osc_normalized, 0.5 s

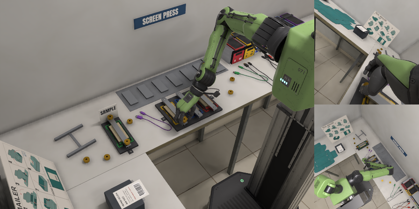R 284 -335 66, 4 -1 -100, 100 7 4, 34, tips 15 22 125, 24 71 125, 6 71 125, -10 40 66. Base. Camera 899 438 1128, -37 -61 -70, -85 52 -1

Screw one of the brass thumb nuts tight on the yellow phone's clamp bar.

[-0.051, -0.106, -0.021, -0.050, 0.103, 0.398, 0.30, 0.001, 0.007, 0.000, 0.000, 0.000, 0.000, 0.000, 0.000, 0.000, 0.000, 0.000, 0.000, 0.000, 0.000, 0.000]
